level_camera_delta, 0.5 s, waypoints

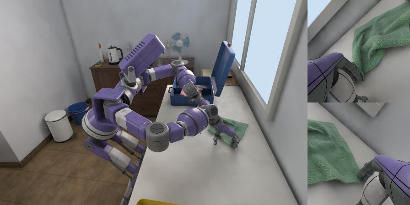R 321 670 705, -5 100 -4, 99 4 -13, 70, tips 15 4 125, 21 89 126, 4 89 125, -13 90 122. L 273 669 974, -6 99 15, -99 -8 11, 37, tips 15 -21 124, 21 -73 125, 4 -73 125, -13 -74 121. Base. Camera 690, -4 49 87, 100 7 0

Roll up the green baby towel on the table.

R497502497500500501501t500500500i500501499r500500500 L496502501500500501501t500500500i500500501m500500500r500500500 B500500500
